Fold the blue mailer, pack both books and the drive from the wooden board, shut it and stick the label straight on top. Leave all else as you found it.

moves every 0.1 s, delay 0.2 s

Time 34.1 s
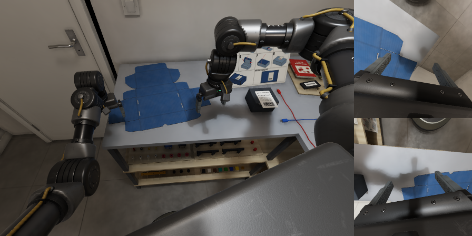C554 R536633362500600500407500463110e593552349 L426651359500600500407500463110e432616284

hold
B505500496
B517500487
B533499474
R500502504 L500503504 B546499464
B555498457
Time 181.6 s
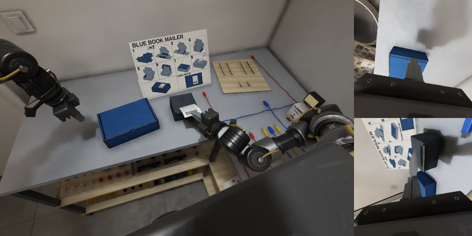C554 R517636357446531578518595474000e613605320 L406634347511599511456495589000e377550285

hold
R474499505501498501500
R446498510501496501500
R428497510501495501500e443519525
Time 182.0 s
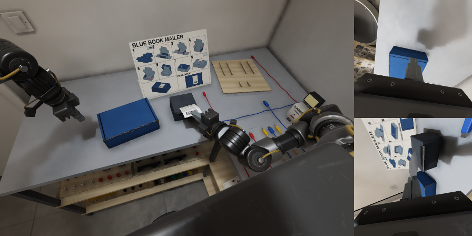C554 R517636357446531578518595474000e613605320 L406634347510599511456495589000e377550285

R426498506500495500500e440515524
R427498500500494500500e440512519
R428497495501494500500e440511515 L501499499
R430497489501494501500e441510509
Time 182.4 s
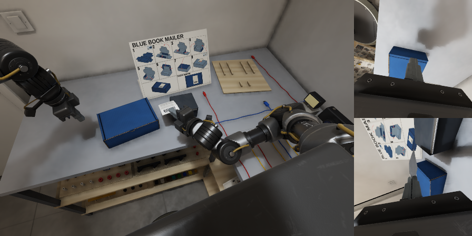C554 R490635360441530575518595477000e594611328 L406634347511599511455495589000e377550285

R431497484501493501500e442508506
R433500486500493501500
R439504490501494501500 L503501501
R460515496502496501500 L517505509499500502500
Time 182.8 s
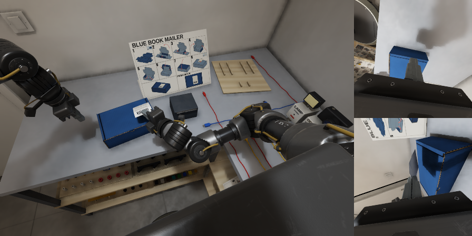C554 R462634356434528570519596480000e570615332 L406634347510599511456495589000e377550285

R481526498503498502500 L534511517498500503500
R497531500503499503500 L546514523497500505500
R502529500503500504500e498512488 L548514524496500505500
R502522500503500504500 L546514523497500505500
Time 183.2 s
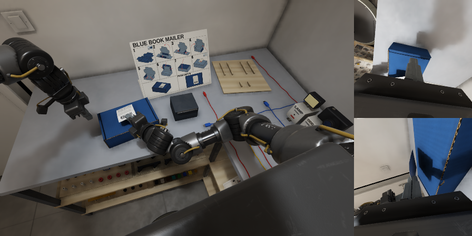C554 R448641355431524568518597483000e557618331 L414637352508599509456496589000e383551290

R500516499503500504500 L544515522497500504500
R499509499 L542516521497501504500
L539516520497500504500
L531519515499500503500
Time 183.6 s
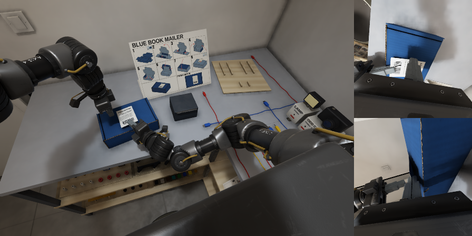C554 R448649355429518568513598488000e556623326 L432643360502600504456497590000e407555302

L520521510
L507521504
R499500499500500500510 L501518501
L499511501
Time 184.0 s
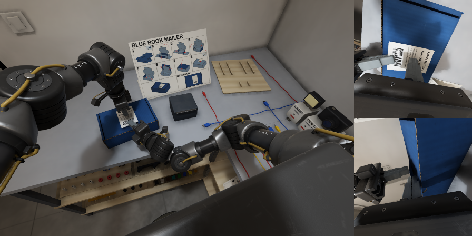C554 R447650355429517569512598487000e554623325 L441649365499600502456498590000e429562306

R500498500501500500500
hold
hold
hold
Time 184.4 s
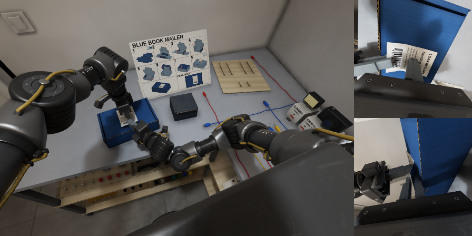C554 R448649355429517569512598488010e555623326 L442653366499600502456498590000e433565307

R501501499
R508500493499500499500
R516498488
R522498490499500499500
